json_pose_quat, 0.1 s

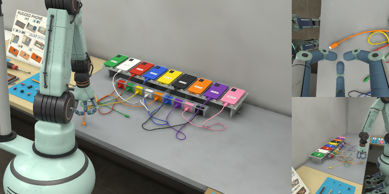R 237 87 53, 0 0 -100, 93 -37 0, 16, tips 0 -16 132, 14 8 133, -14 8 133. Base. Camera -874 -842 1019, 74 41 -53, 48 -87 0
{"arm": {"position": [0.237, 0.087, 0.053], "rotation": [0.001, -0.827, -0.563, -0.001], "gripper": 0.016, "thumb": [0.000, -0.016, 0.132], "index": [0.014, 0.008, 0.133], "middle": [-0.014, 0.008, 0.133]}, "base": [0.000, 0.000, 0.000]}

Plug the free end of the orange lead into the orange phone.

{"arm": {"position": [0.237, 0.094, 0.042], "rotation": [0.001, -0.824, -0.566, -0.001]}}
